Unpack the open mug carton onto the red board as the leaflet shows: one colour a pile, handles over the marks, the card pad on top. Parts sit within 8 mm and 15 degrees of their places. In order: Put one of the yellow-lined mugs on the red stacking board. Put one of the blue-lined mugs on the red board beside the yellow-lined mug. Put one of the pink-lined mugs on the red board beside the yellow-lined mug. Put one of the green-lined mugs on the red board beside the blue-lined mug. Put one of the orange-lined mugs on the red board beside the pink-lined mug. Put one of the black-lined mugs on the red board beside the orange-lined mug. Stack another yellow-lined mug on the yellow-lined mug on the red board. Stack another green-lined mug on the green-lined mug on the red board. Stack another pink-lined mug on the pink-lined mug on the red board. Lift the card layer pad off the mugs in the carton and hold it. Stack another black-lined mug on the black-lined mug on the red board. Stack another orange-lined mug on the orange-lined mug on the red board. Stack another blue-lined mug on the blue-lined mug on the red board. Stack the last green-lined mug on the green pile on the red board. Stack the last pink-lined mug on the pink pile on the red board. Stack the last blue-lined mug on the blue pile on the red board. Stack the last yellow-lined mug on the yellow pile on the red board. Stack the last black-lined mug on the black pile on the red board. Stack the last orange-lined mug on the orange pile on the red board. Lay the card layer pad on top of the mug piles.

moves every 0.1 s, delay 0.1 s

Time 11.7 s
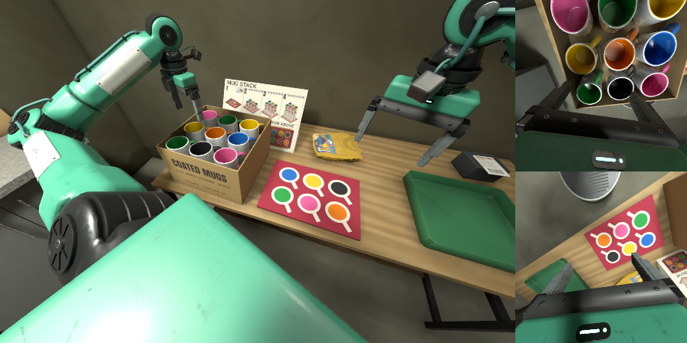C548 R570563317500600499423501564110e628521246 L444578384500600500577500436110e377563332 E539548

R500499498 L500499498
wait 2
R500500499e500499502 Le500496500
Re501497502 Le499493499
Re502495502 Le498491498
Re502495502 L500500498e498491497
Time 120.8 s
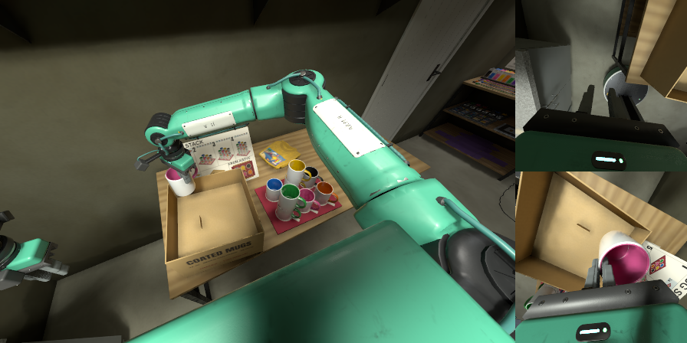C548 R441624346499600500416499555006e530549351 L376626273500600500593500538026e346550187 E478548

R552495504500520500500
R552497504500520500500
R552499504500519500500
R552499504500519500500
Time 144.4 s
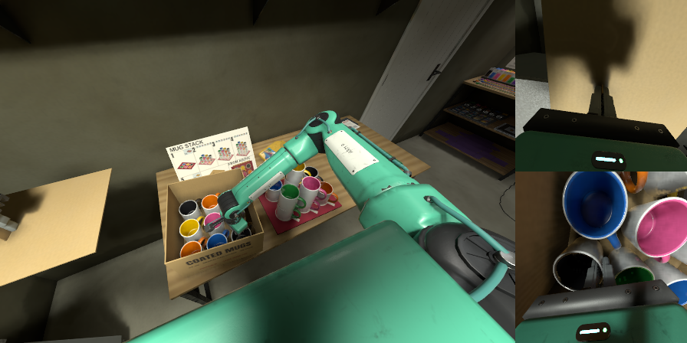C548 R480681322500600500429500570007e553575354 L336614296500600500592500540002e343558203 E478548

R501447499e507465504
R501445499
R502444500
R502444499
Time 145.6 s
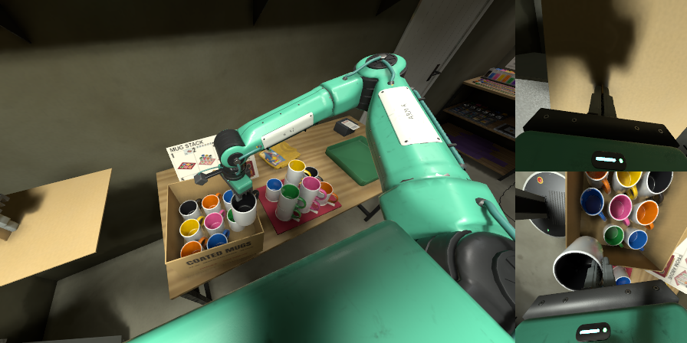C548 R488624330499600501442499581007e574541353 L336614296501600500592500540002e343558204 E478548

R544497535500519500500e548504487
R543498535500519500500e544504485
R543498535500519499500e540504484
R543499535500519499500e538505483
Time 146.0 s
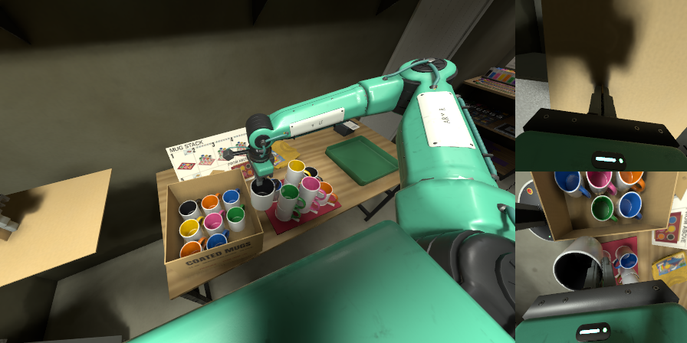C548 R505623344499600501466498594007e595542347 L336614296500600500592500540002e343558203 E478548

R543499535500519500500e536505482
R544499534500519500500e533506482
R544499534500519500500e528506483
R544501534500519500500e524506484
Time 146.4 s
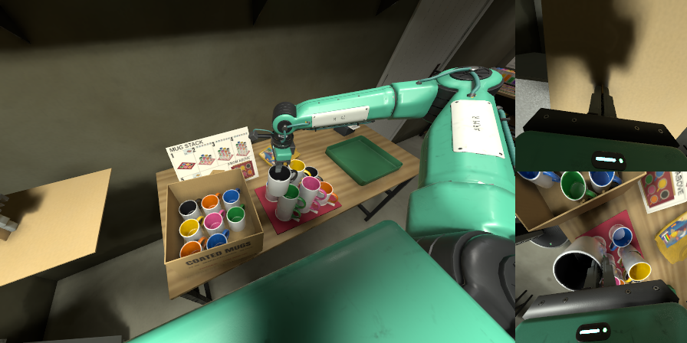C548 R523623359500600502494498600007e612544339 L336614296500600500592500540002e343558203 E478548

R543502535500519500500e520507486
R542502534500519500500e518506487
R542502534500518500500e513505490
R543502534500518500500e511504491
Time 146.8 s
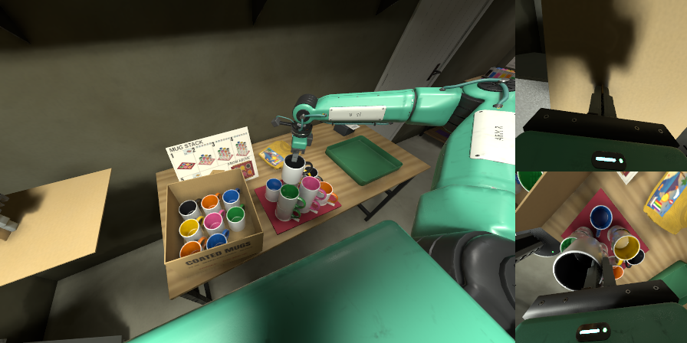C548 R541624375500600501522499598007e622547332 L336614296500600500592500540002e343558203 E478548

R543502534500519500500
R542502534500519500500
R542502534500519500500
R542502533500519500500
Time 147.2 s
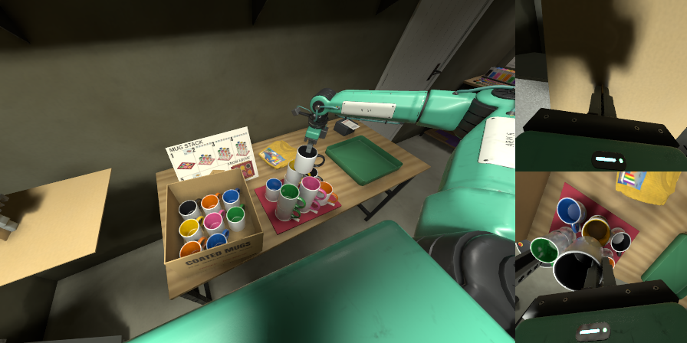C548 R559626390501600501548499588007e626549328 L336613296500600500592500540002e342558203 E478548

R539502531500517500500
R534502528500515500500e494500506
R526501521500512500500e494497505
R518499514500509500500
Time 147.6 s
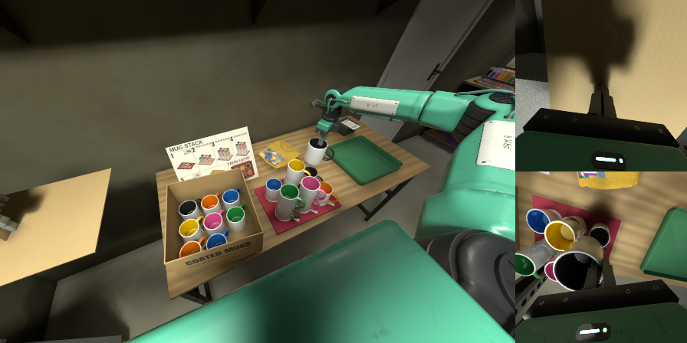C548 R576628403501600500568499573007e627551328 L336614296500600500592500540002e342558203 E478548

R509498506
R502497501
hold
hold
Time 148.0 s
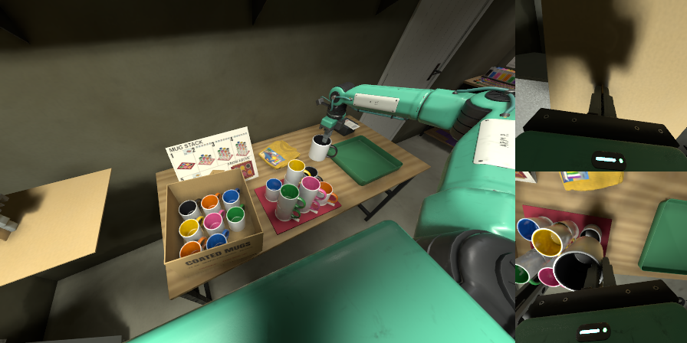C548 R581628408502600500574499567007e626550329 L336613296500600500592500540002e342558203 E478548

R500498499500500501500
R500500499
R500509498
R499520497499500502500
R498532498
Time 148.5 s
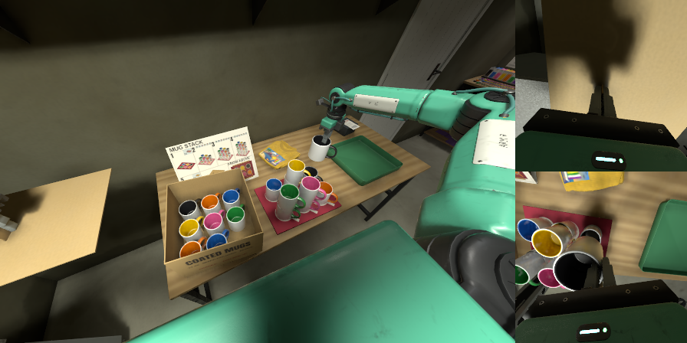C548 R580630408501600501574499567007e626551329 L336613296500600500592500540002e342558203 E478548

R498541499500501501500
R499544498
R500540498
R501529498
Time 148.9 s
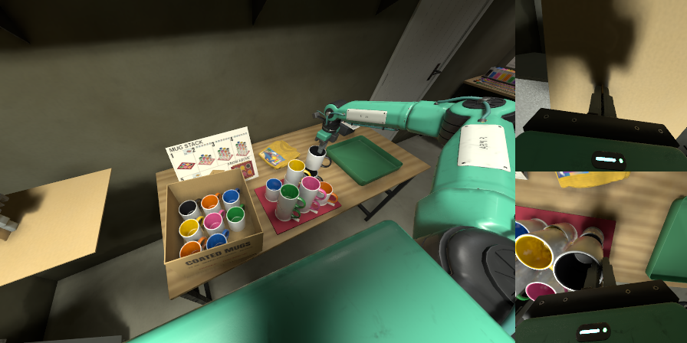C548 R580647407499600500575500566007e623556332 L336614296500600500592500540002e342558203 E478548

R500520498
R500512499
R500509499500500500510
hold
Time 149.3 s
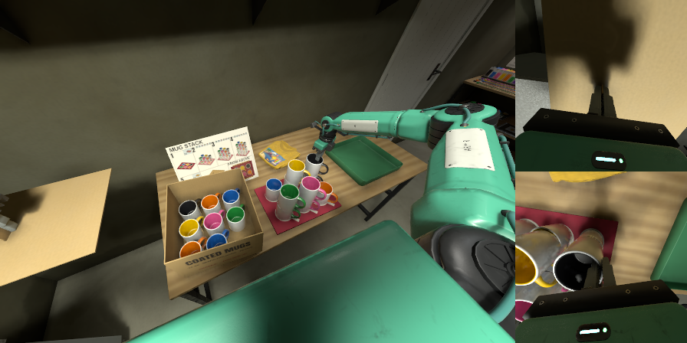C548 R580657407499600500575500567007e621560334 L336613296500600500592500540002e342558203 E478548

hold
hold
hold
hold
hold
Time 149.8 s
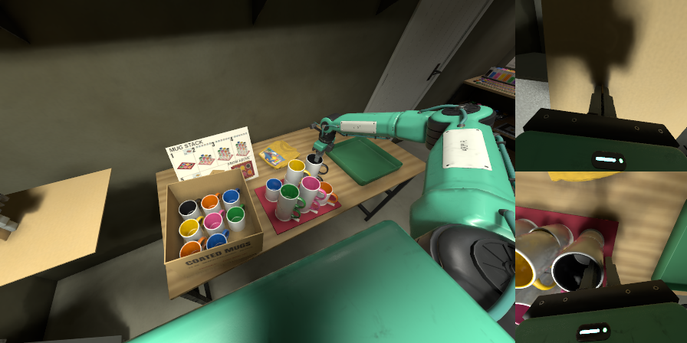C548 R580658407499600500575500567017e620561334 L336614296500600500592500540002e342558203 E478548

R500500499
R499500498e496496503
Re496497503
R500498499
hold
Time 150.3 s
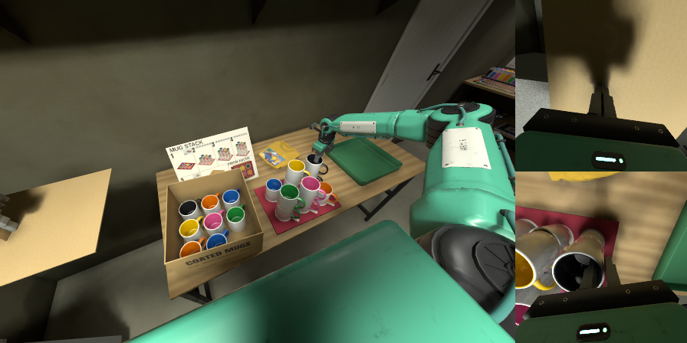C548 R580659407499600500575500567017e620560334 L336614296500600500592500540002e342558203 E478548

hold
R501488499
R500477498
R497469497
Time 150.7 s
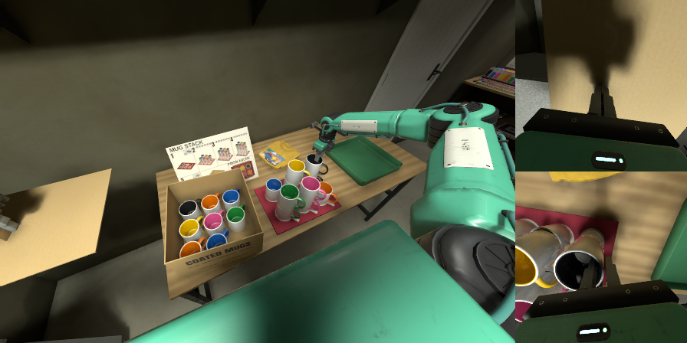C548 R580656407499600500575500566017e620560334 L336614296500600500592500540002e342558203 E478548

R492469494500498499500
R478475489500496499500
R464483483500495500500
R454491479500494500500e488492509
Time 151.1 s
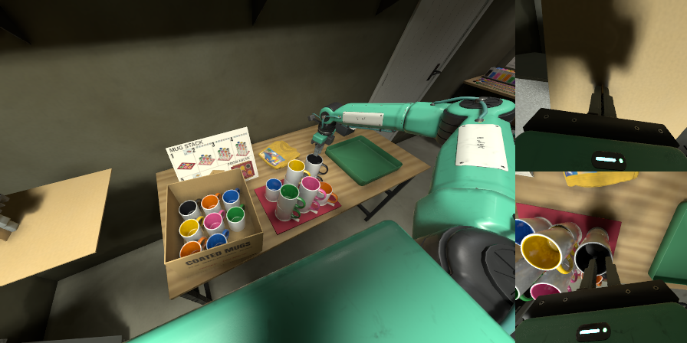C548 R573645404500600501572500569017e623556332 L336614296500600500592500540002e342558204 E478548

R450496477499493500500
R449498476499493500500
R450499476500493500500
R450499476500493500500
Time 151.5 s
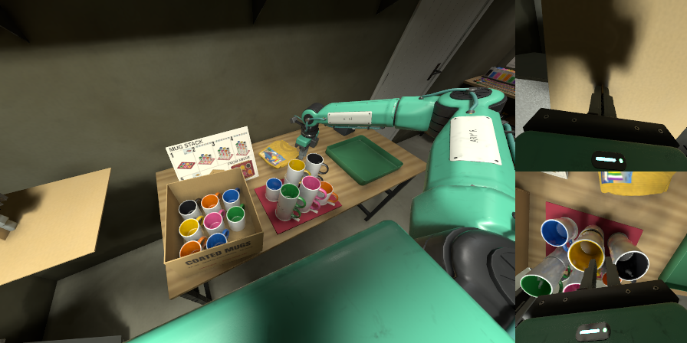C548 R552642395500600500565500576017e618552336 L336613296500600500592500540002e343558203 E478548

R450500475500493501500
R450500475500493501500e472498517
R450499476500494500500e468497518
R449499477500494500500e465498518
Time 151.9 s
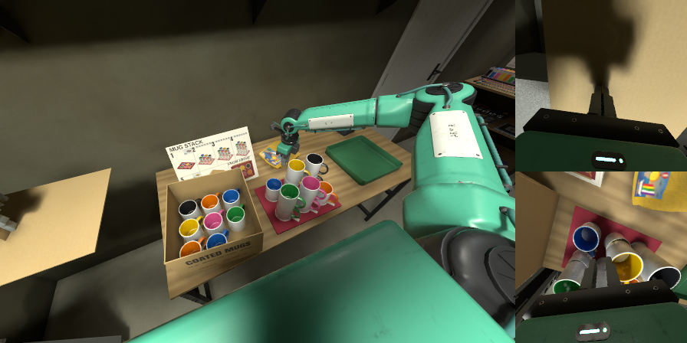C548 R533643386500600500558500582017e608552342 L336613296500600500592500540002e343558203 E478548

R450500476500493501500e463500517
R450499476500493501500e463499515
R451499476500493500500e458501515
R450500476500493500500e456501514
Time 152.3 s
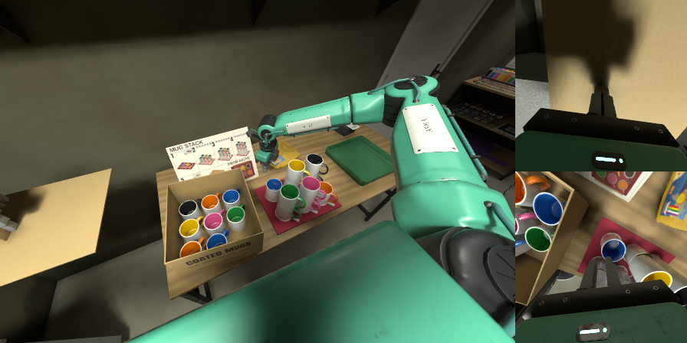C548 R509643375500600500549500587017e593551349 L336613296500600500592500540002e343558203 E478548

R450500476500493501500e455502512
R451500476500493501500e456503509
R451499476500493500500e455503507 Le499501503
R451498476500493500500e451505506
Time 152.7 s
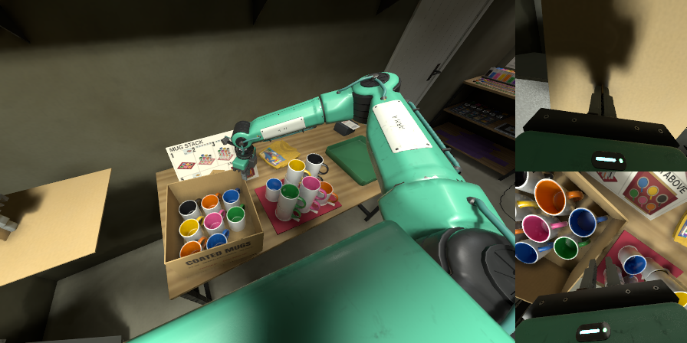C548 R488643365500600500539499592017e575550354 L336613296500600500592500540002e343557203 E478548

R450498476500493501500e451503503 Le499497503
R451501476500494501500
R452501477500494500500
R452501477500493501500
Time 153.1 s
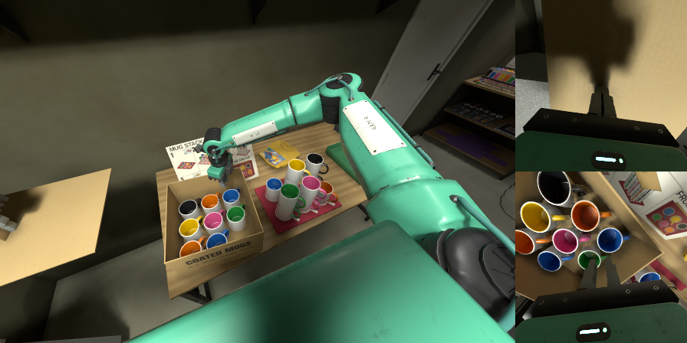C548 R466643356500600500530500595017e555552356 L336613296500600500592500540002e343557203 E478548

R455507478500493501500
R464520482500494500500
R474533487500494500500
R487541493500494501500
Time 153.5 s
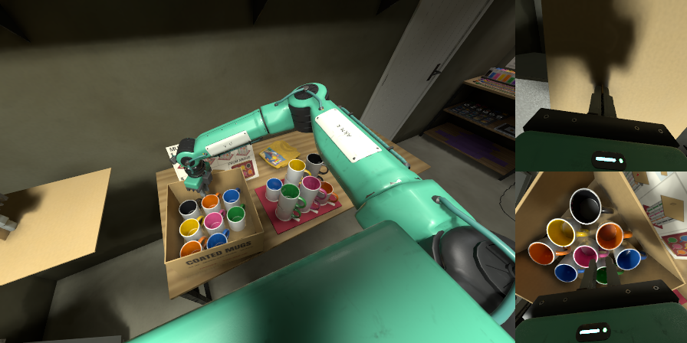C548 R448649348501600500521500598017e536557353 L336613296500600500592500540002e343557204 E478548

R496542497500494501500
R501535499500495501500
R502524499e492514496
R502512500 Le499501503
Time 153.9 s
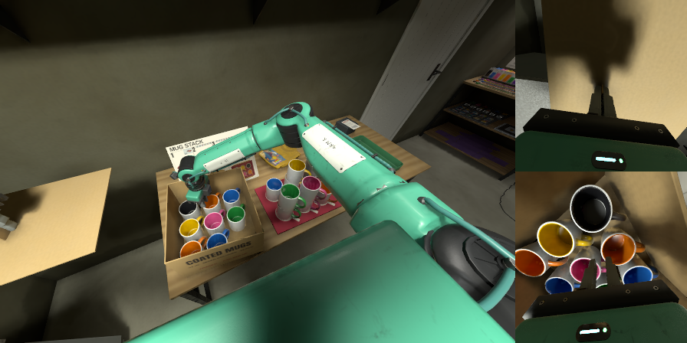C548 R446666346500600499513501599017e530569351 L336613296500600500592500540002e343557203 E478548

hold
R502500499500499500500
hold
hold
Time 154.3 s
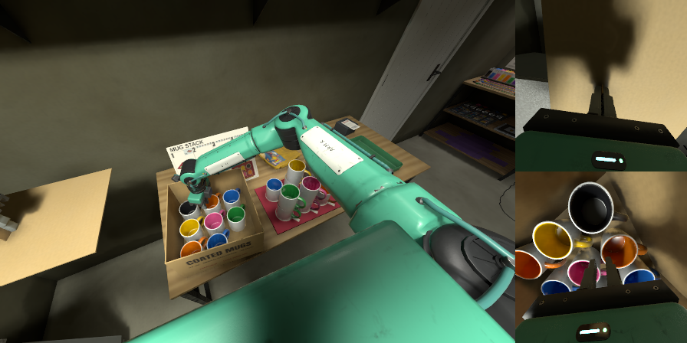C548 R446668346500600500512500599017e529570351 L336614296500600500592500540002e343558204 E478548

hold
hold
hold
R502499500
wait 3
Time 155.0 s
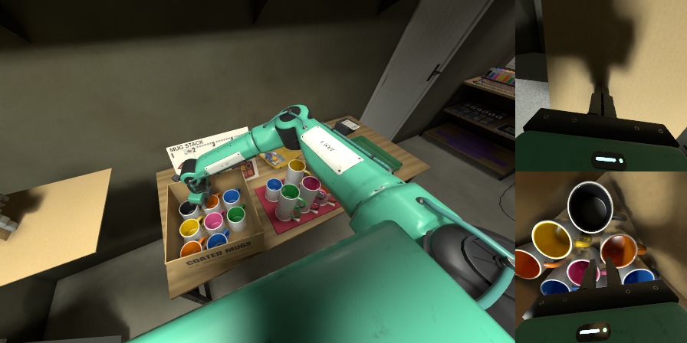C548 R446668347500600500512500599017e529570351 L336614296500600500592500540002e343558204 E478548

R502510500501500500500
R502521501
R502528500
R501528500
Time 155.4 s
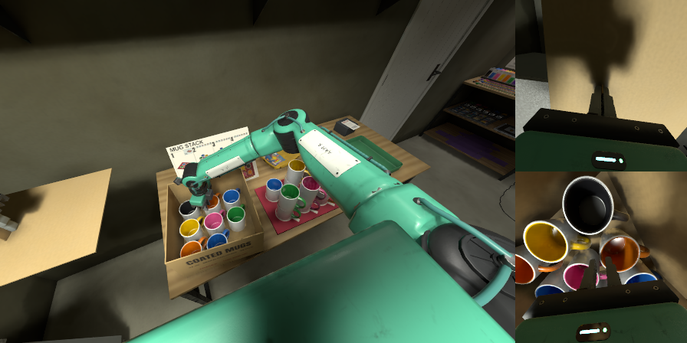C548 R446673347500600500512500599017e528573350 L336614296500600500592500540002e343558204 E478548

R501523499
R501516499
R501507499
R502502499
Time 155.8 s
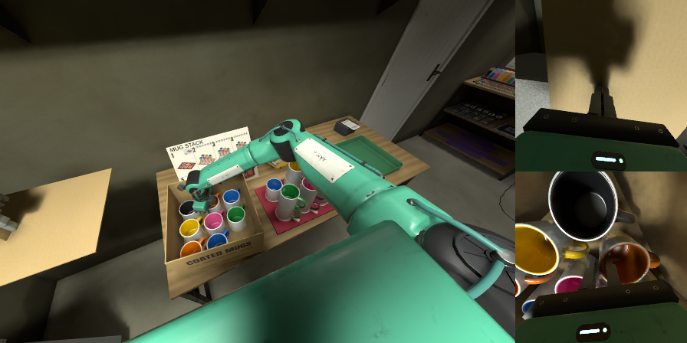C548 R446683347500600500512500599017e526580348 L336614296500600500592500540002e343558203 E478548

hold
R501499500500500501483
hold
hold
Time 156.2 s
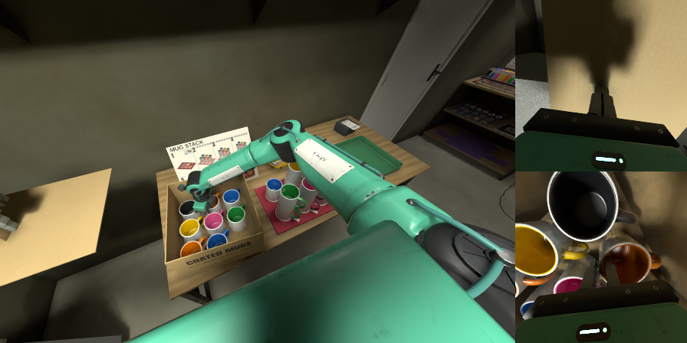C548 R446683347500600500512500599007e527580348 L336614296500600500592500540002e343558204 E478548

hold
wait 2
R502489499500500500500
R502478499500500499500
R501463500
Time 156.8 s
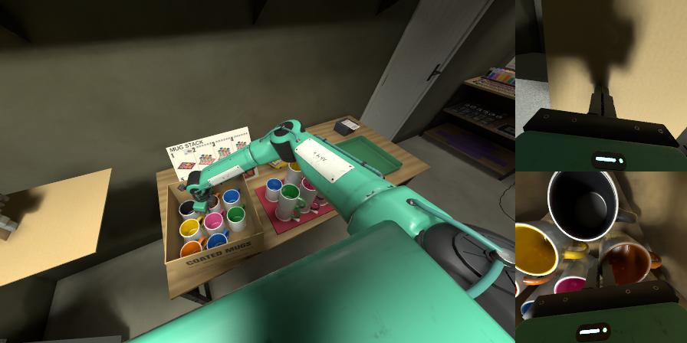C548 R446682347500600500512500599006e527579348 L336614296500600500592500540002e343558203 E478548

R501453499 L502498499
R501445500
R502443499e506465505
R501441499
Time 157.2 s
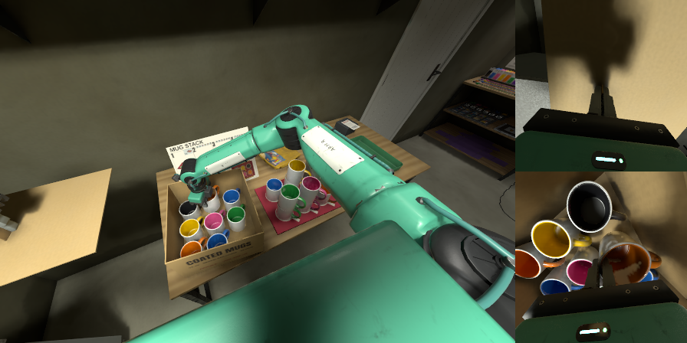C548 R446665347500600500512500599006e530569351 L336614296500600500592500540002e343558203 E478548

R501441500
R501443499
R503446500500501500500
R509454501500505500500
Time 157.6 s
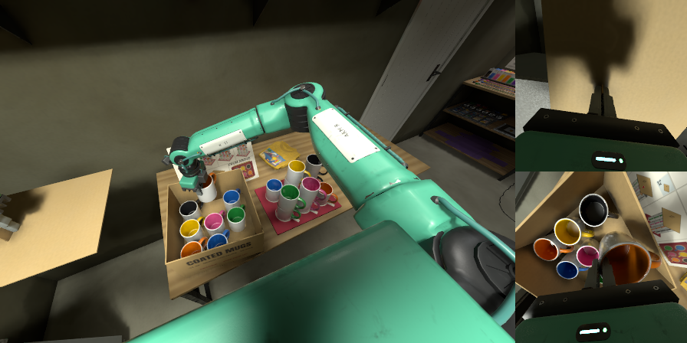C548 R446642347500600500512500599006e534555352 L336615296500600500592500540002e343558203 E478548

R517463503500509500500
R532473507501514500500
R545481510501518500500e540483503
R553490512500519500500e546487502
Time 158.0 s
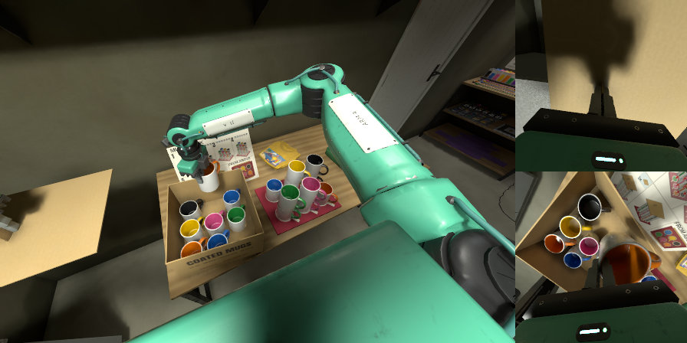C548 R453626348501600500525500597006e543546354 L336615296501600500592500540002e344558204 E478548

R555495512500519500500
R555497512500520500500
R555499512500520500500
R555500512500520500500
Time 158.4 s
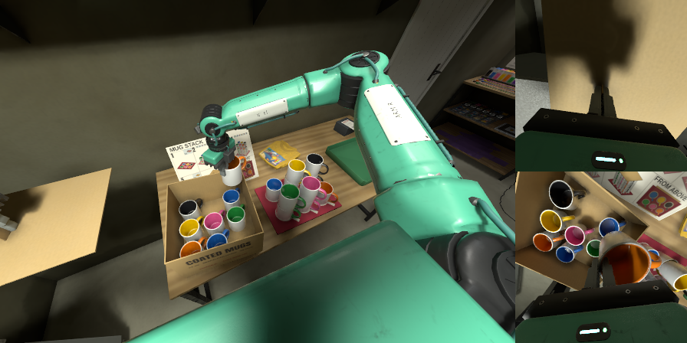C548 R475622353500600500551500586006e564540354 L336613296500600500592500540002e343558203 E478548

R555499512500520499500e548498491
R555498512501519499500e548497488
R555498513501519499500e547500486
R555499512500520500500e548503483
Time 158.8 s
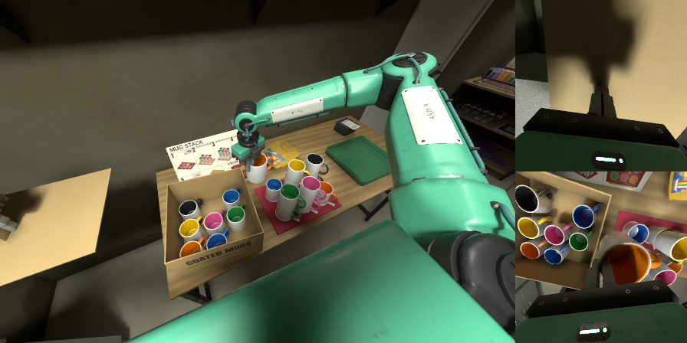C548 R497622359500600500574500567006e587540350 L336614296500600500592500540002e343558203 E478548

R555499512500520500500e545504481
R555500512500520499500e544504479
R555501512500519499500e540506478
R555501512500519499500e539507476
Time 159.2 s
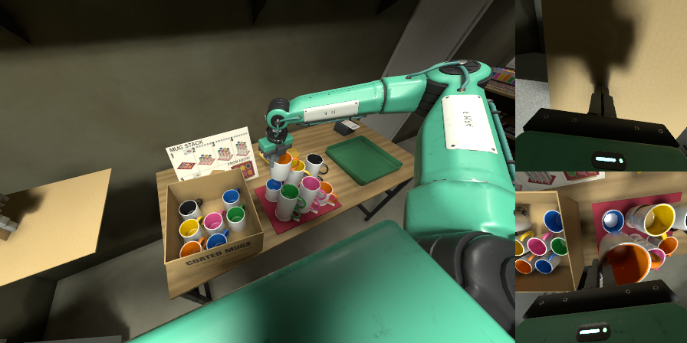C548 R520623364500600500590500543006e607542341 L336614296500600500592500540002e343558203 E478548

R555502512500520499500
R554503512500520500500
R554505512501520500500
R554505512501520499500
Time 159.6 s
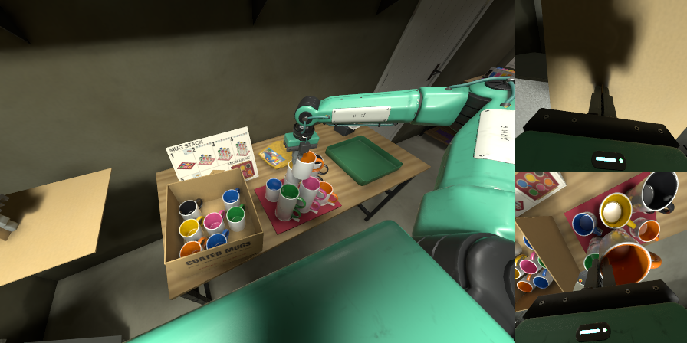C548 R543624370499600499599501515006e624546330 L336614296500600500592500540002e343558203 E478548

R553505511500519499500e525509475
R550504510500518499500e521508477
R546504509500517499500e517508480
R536503507500513499500e511507486
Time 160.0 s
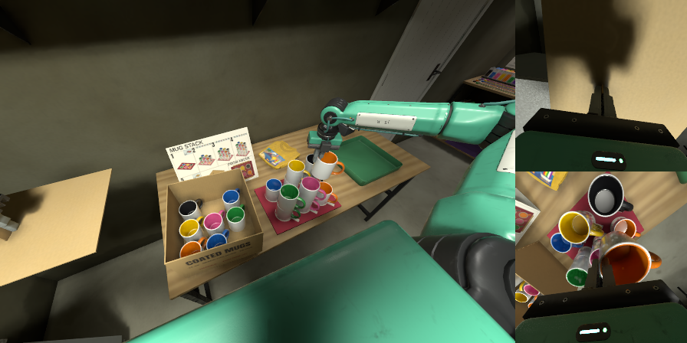C548 R565628375500600500599500487006e636551318 L336614297500600500592500540002e342558204 E478548

R525501505500509500500e506502491
R513499502e502500497
Re499499501
R500498499500500499500
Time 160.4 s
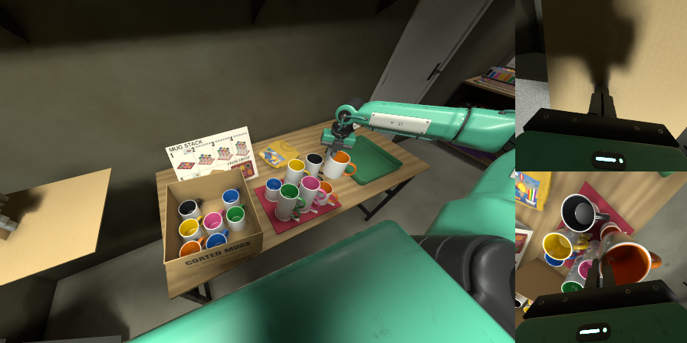C548 R576628377499600500596501472006e640553312 L336613296500600500592500540002e342558204 E478548

hold
R500500498
R500508498500500499500
R500519498
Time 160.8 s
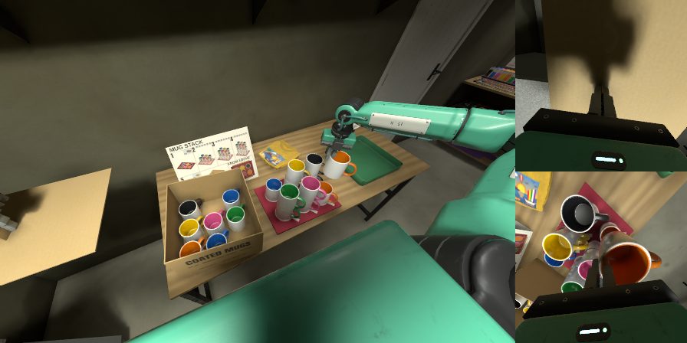C548 R576629377500600500596500472006e640553313 L336613297500600500592500540002e342558204 E478548

R499531498
R500539498
R500541499500501499500e493511512
R500538499e491510512
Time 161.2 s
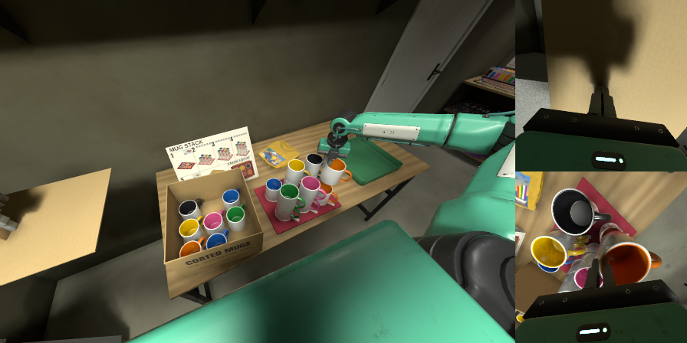C548 R576642377500600500596500472006e638554316 L336613297500600500592500540002e342558204 E478548

R500528498e492507511
R501518499e494503507
R500511499e495502507
R500508499501500500511e496501505
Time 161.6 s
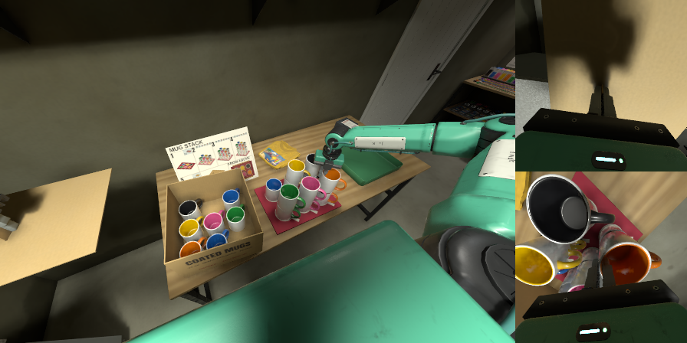C548 R576655377501600500596499472006e636558319 L336614296500600500592500540002e342558203 E478548

R500504499
R501501498
hold
hold
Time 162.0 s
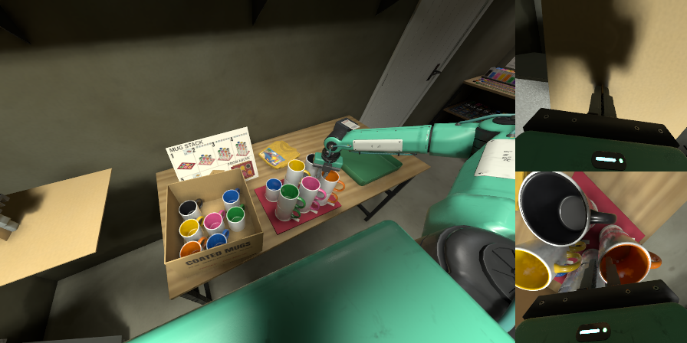C548 R576658377501600501596500472017e635558320 L336614297500600500592500540002e342558204 E478548

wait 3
R500499499
hold
hold
R500489499499500501500
R499478499
R497471498500498501500
R492469496500495500500
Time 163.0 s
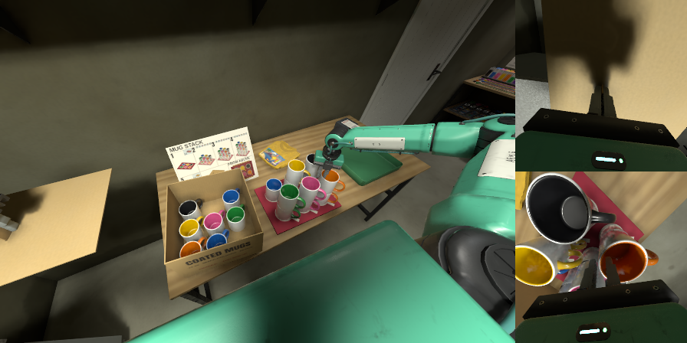C548 R576654377500600499596500472017e636558319 L336614296500600500592500540002e342558204 E478548

R478475494500490500500
R464483492500485500500
R455491490500482500500e479493524
R452496489500481500500e475492527
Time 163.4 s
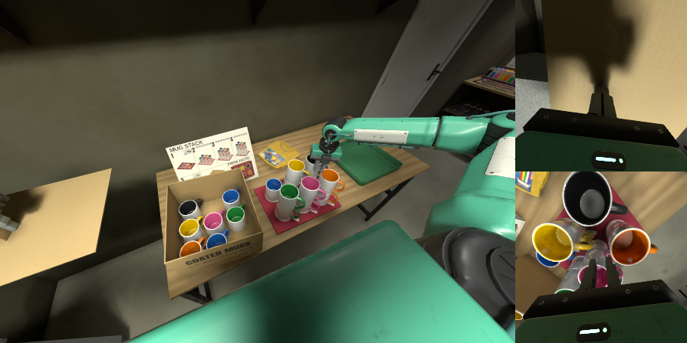C548 R567644375500600500599500485017e635556320 L335614297500600500592500540002e342558204 E478548

R451499489500481500500e471493529
R452500488500481500500e468496529
R452500488500481500500e467496528
R452500488500481500500e463497528
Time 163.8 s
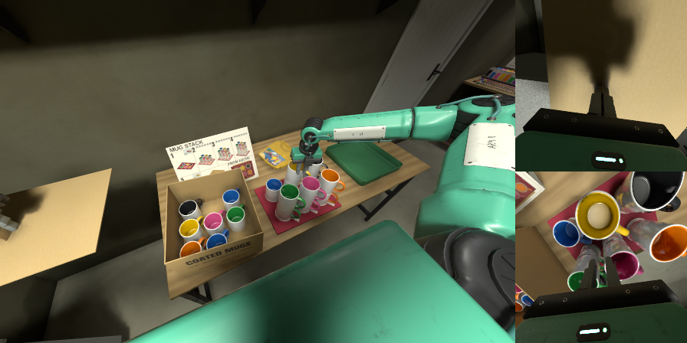C548 R547643371500600500599500513017e624553331 L336614296500600500592500540002e343558204 E478548

R452500489500481500500
R452500489500481501500
R452500489500481501500
R452499489500481500500e456499522
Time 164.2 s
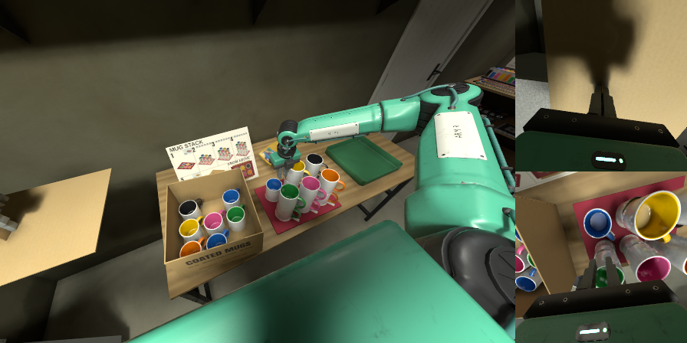C548 R526643366500600499591500540017e608552342 L336614296500600500592500540002e343558204 E478548

R452500488500482500500e455498520
R452500489500482501500e455499517
R452500489500481501500
R452499489500481500500
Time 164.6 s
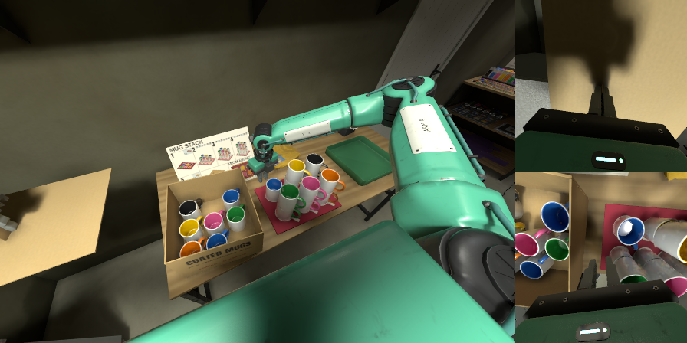C548 R505643362500600499577500564017e590551350 L336613296500600500592500540002e343558204 E478548

R453500488500481500500
R454501489501481501500
R456505489501482501500
R460511490500483501500
